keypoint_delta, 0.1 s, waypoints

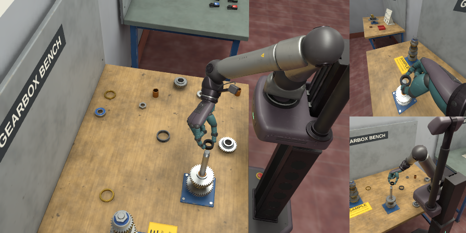R 169 932 685, 32 84 -44, -81 1 -59, 19, tips 15 22 124, 15 67 125, 6 45 63, -11 42 56, -22 41 51. Base. Camera 1236, 5 76 65, 100 -6 0

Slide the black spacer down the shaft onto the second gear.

R502511491486500491511499509t501514497i502487497m500500500r501499501l500500500 B500500500
